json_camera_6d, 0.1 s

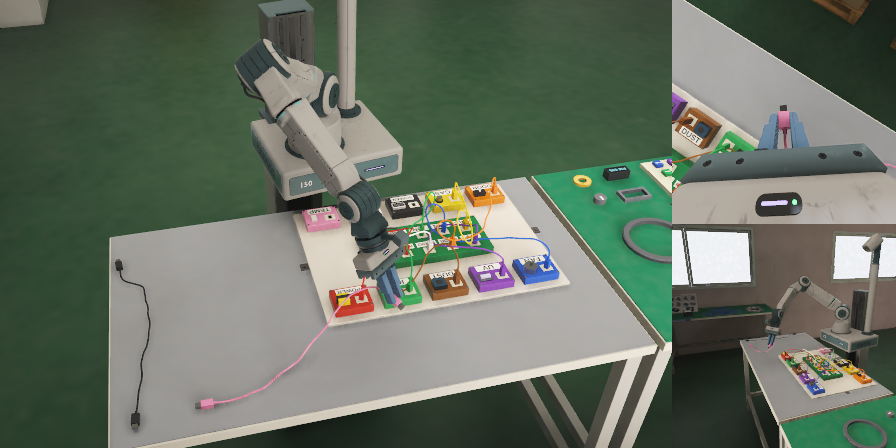R 123 151 1547, 34 88 33, -63 48 -61, 15. Base. Camera 1241, 0 -79 -62
{"arm": {"position": [0.123, 0.151, 1.547], "rotation": [0.698, -0.002, -0.716, -0.628, 0.479, -0.613], "gripper": 0.015}, "base": [0.000, 0.000, 0.000]}

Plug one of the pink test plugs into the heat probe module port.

{"arm": {"position": [0.117, 0.147, 1.549], "rotation": [0.677, 0.042, -0.735, -0.666, 0.462, -0.586], "gripper": 0.000}, "base": [0.000, 0.000, 0.000]}
